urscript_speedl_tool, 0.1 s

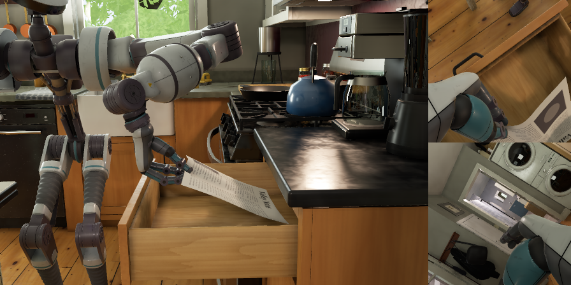R -680 55 998, 93 -6 -35, -35 -3 -93, 119, tips 21 -14 152, 30 130 154, 6 130 155. L -88 332 1127, 87 49 2, 49 -87 -9, 0, tips 21 -48 155, 30 -64 155, 5 -63 156. Camera 1198, 0 22 98, 100 2 0

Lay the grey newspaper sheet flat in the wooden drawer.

speedl(in_tool([0.000, 0.001, -0.002, 0.00, 0.00, 0.00]), a=5) # right
rq_move(0) # right
set_thumb([0.000, 0.000, 0.000]) # right
set_index([0.000, 0.000, 0.000]) # right
set_middle([0.000, 0.000, 0.000]) # right
speedl(in_tool([0.001, -0.031, 0.141, 0.02, -0.04, -0.11]), a=5) # left
rq_move(254) # left
set_thumb([0.000, 0.000, 0.000]) # left
set_index([0.000, 0.000, 0.000]) # left
set_middle([0.000, 0.000, 0.000]) # left
